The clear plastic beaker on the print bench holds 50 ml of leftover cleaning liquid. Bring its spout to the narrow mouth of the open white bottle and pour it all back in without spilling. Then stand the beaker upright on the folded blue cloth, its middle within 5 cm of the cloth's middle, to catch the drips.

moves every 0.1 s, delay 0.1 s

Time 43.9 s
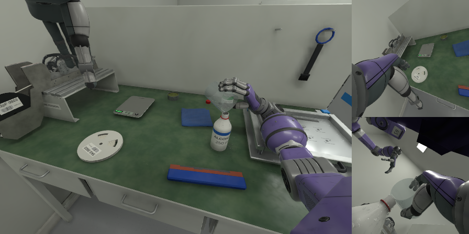C536 R542564369403509524483406469068t516505624i521588625m504589625r488585622e578582298 L462523313500600500548500413096t515512623i521394624m504394625r487393622e416494245

hold
hold
hold
hold
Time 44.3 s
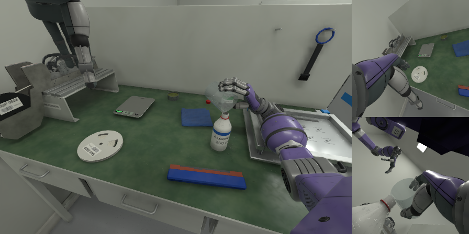C536 R542564369403509524483406469068t516505624i521588625m504589625r488585622e578582298 L462523313500600500548500413096t515512623i521394624m504394625r487393622e416494245

hold
hold
R499500501498500499500
R499500502495500497500
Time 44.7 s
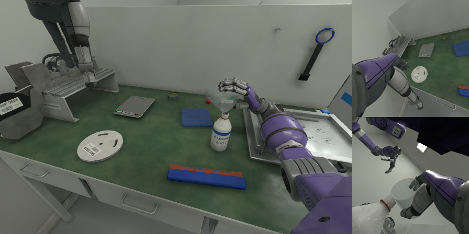C536 R542564369403510524483406469068t516505624i521588625m504589625r488585622e578582298 L462523313500600500548500413096t515512623i521394624m504394625r487393622e416494246

R498500504490500494500
R497501505486501492500
R497503506484501491500
R497503506484501491500e507498497
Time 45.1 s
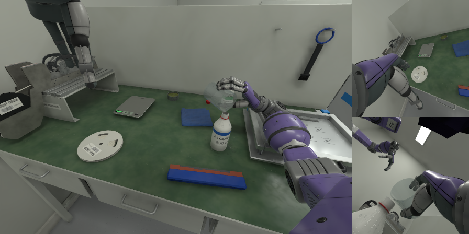C536 R541565370405522522475405484068t516505624i521588625m504589625r488585622e581582296 L462523313500600500548500413096t515512623i521394624m504394625r487393622e416494245

R497504506483501490500
R497505505483501491500
R497505504483501491500
R497505505483500491500
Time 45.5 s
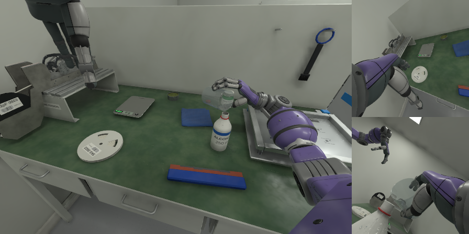C536 R540568372409538515462408508068t516505624i521588625m504589625r488585622e585580295 L462523313500600500548500413096t515512623i521394624m504394625r487393622e416494245

R498504505482500490500
R496502506483501490500
R487498507483501490500
R479495509483502491500
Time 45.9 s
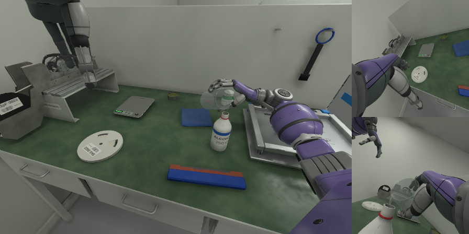C536 R537569375416555502449421533068t516505624i521588625m504589625r488585622e588575297 L462523313500600500549500413096t515512623i521394624m504394625r487393622e416494245

R474493512484504491500
R474493514484506492500
R478493515485508493500
R482495517485510493500e500485509
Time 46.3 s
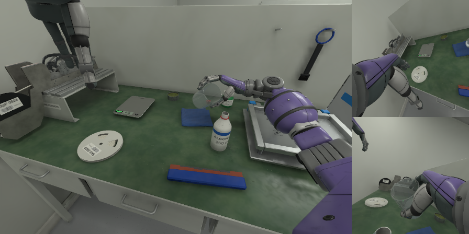C536 R528568379423563494443435551068t516505624i521588625m504589625r488585622e586569302 L462523313500600500548500413096t515512623i521394624m504394625r487393622e416494246

R487496518485512494500
R490498518486513495500
R493499518486514496500
R496501518486514497500
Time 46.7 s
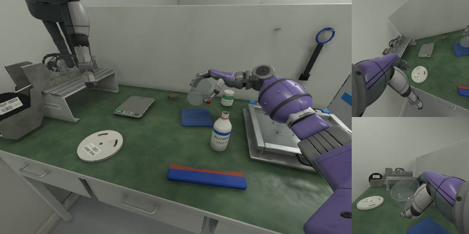C535 R522567389427568491448453571068t516505624i521588625m504589625r488585622e586564309 L462523315500600500550500414096t515512623i521394624m504394625r487393622e418494246

R498502518487514497500
R500504517487515498500
R502506517488515499500
R503507517488516500500
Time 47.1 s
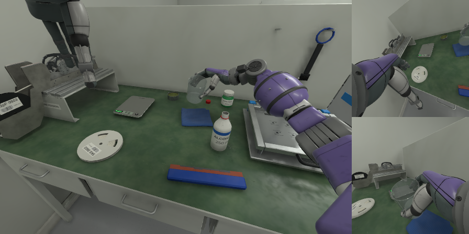C535 R521568397428569493465472589068t516505624i521588625m504589625r488585622e585561311 L462523315500600500550500414096t515512623i521394624m504394625r487393622e418494246

R504509517488516500500
R504511517488516501500
R505515517488516502500
R506519517488515502500
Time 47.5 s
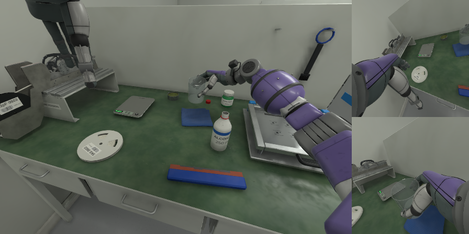C535 R523573405426567497487489598068t516505624i521588625m504589625r488585622e583560312 L462523315500600500550500414096t515512623i521394624m504394625r487393622e418494246

R508526519490516502500
R508533520493515502500
R507540518496511501500
R505542515499507500500
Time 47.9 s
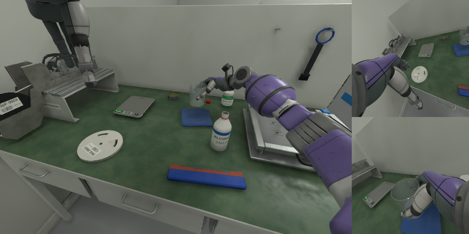C535 R526586413424565504506500600068t516505624i521588625m504589625r488585622e579563314 L462523315500600500550500414096t515512623i521394624m504394625r487393622e418494246

R503537509
R502529505
R501520502
R500513501
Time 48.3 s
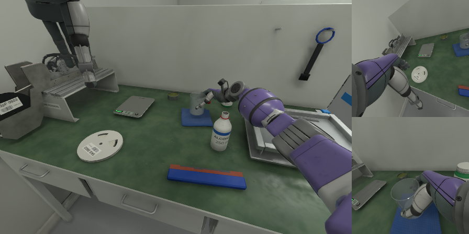C535 R527598415425565507509500600068t516505624i521588625m504589625r488585622e573567314 L462523315500600500550500414096t515512623i521394624m504394625r487393622e418494246

R500508500
R500504500
hold
hold
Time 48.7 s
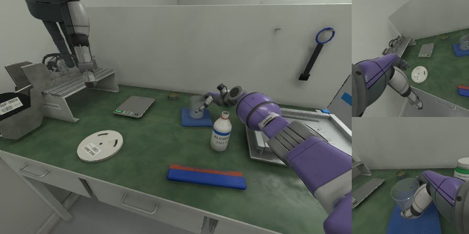C535 R527601416425565507509500600068t516505624i521588625m504589625r488585622e572568314 L462523315500600500550500414096t515512623i521394624m504394625r487393622e418494246

Rt500508500i500496500
Rt500503500i500499500m500499500r500499500
Rt500499500i500501500m500501500r500501500
Rt500499500i500501500m500502500r500502500
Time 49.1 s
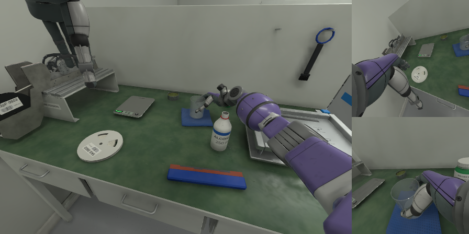C535 R527601416425565507509500600069t515505624i521589625m504589625r488585622e572568314 L462523315500600500550500414096t515512623i521394624m504394625r487393622e418494246

Rt500498500i500502500m500502500r500503500
Rt500498500i500503500m500503500r500503500
Rt500494500i500505500m500506500r500507500
Rt500490500i500510500m500510500r500512500
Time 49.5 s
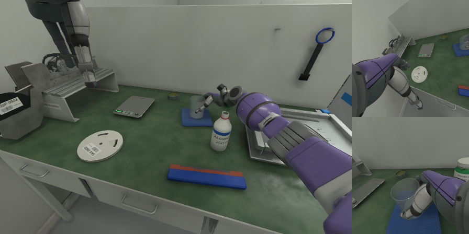C535 R527601416425565507509500600074t515502624i521592625m504592625r487589622e572568314 L462523315500600500550500414096t515512623i521394624m504394625r487393622e418494246

Ri500507500m500507500
Ri500504500r500506500
hold
R503499500
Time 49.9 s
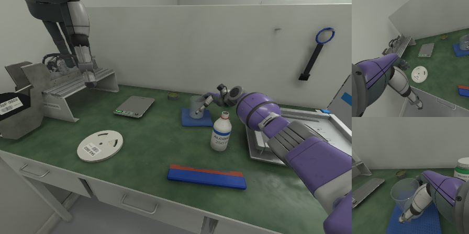C535 R527601416425565507509500600092t515493624i521600625m504600626r487600622e572568314 L462523315500600500550500414096t515512623i521394624m504394625r487393622e418494246

R506497500
R513493499
R518488498
R525482497e518489496
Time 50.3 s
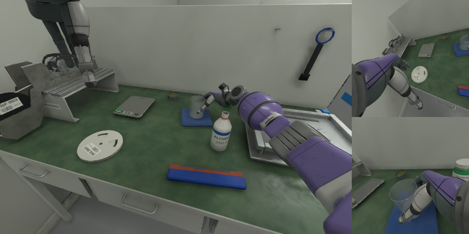C535 R530599415425565507509500600092t515493624i521601625m504600626r487601622e575566314 L462523315500600500550500414096t515512623i521394624m504394625r487393622e418494246

R527477497
R528473497
R525471497
R524468497
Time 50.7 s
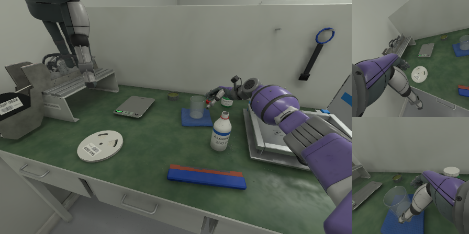C536 R543589411425565509511500599092t515493624i521601625m504600626r487601622e582561308 L462522313500600500548500413096t515512623i521394624m504394625r487393622e416494246

R522466497
R518468498
R513471499
R509480499
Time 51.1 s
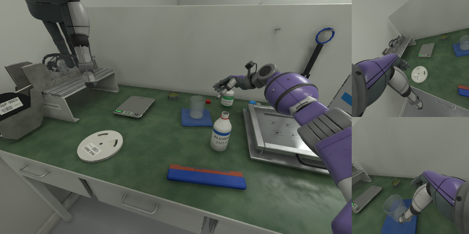C536 R552575410425565509511500599092t515493624i521601625m504600626r487601622e586555308 L462522313500600500548500413096t515512623i521394624m504394625r487393622e416494246

R505487500
R502494500
hold
hold
